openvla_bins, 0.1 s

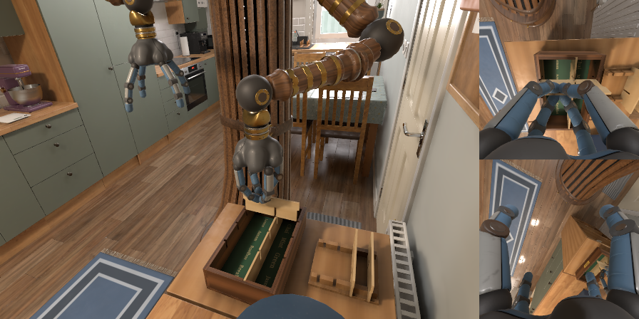R -261 -204 890, 8 87 48, 74 28 -62, 195, tips 0 -110 179, 109 0 179, 0 109 179, -109 0 179. L 59 98 743, 9 87 48, 93 -25 27, 3, tips 0 11 177, 10 1 177, -2 -12 177, -13 -1 177. Base. Camera 580, -8 -87 -48

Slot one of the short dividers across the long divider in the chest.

128 128 128 128 128 128 255 128 128 128 128 128 128 128 128 128 128 128 128 128 132 131 128 128 128 0 128 128 128 128 128 128 128 128 128 128 128 128 128 128 128
